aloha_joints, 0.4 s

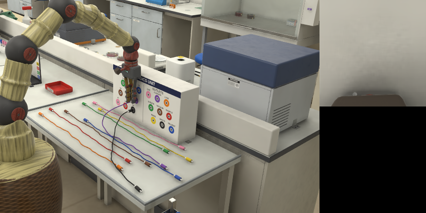R joints -5 18 25 81 0 53 4, 664 59 133, 5 0 -100, 2 -100 0, 12. Torso joints 131. Base. Camera -499 -1369 889, 63 67 -39, 74 -67 4
[-0.091, 0.318, 0.436, 1.409, -0.002, 0.926, 0.077, 0.09, 0.131, 0.000, 0.000, 0.000]

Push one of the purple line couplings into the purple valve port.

[-0.091, 0.307, 0.439, 1.419, -0.001, 0.921, 0.077, 0.00, 0.131, 0.000, 0.000, 0.000]
